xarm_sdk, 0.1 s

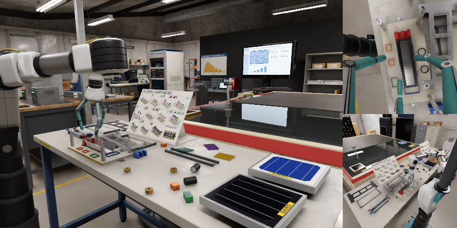R 336 -95 117, -6 23 -97, 85 -50 -17, 79, tips 0 -46 200, 40 23 200, -39 23 200. Base. Camera -8 -1174 374, 59 79 -18, 80 -60 -2
arm.set_servo_cartesian([335.8, -94.8, 116.7, -170.3, -9.6, 58.0])
arm.set_gripper_position(382)
arm.move_thumb(0.0, -45.9, 199.7)
arm.move_index(39.5, 23.1, 199.7)
arm.move_middle(-39.4, 22.8, 199.9)
base.move(0.0, 0.0, 0.0)

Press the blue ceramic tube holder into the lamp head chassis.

arm.set_servo_cartesian([343.3, -134.5, 120.4, -162.6, -6.9, 33.9])
arm.set_gripper_position(385)
arm.move_thumb(0.0, -46.6, 199.7)
arm.move_index(39.8, 23.4, 199.8)
arm.move_middle(-39.4, 22.9, 199.9)
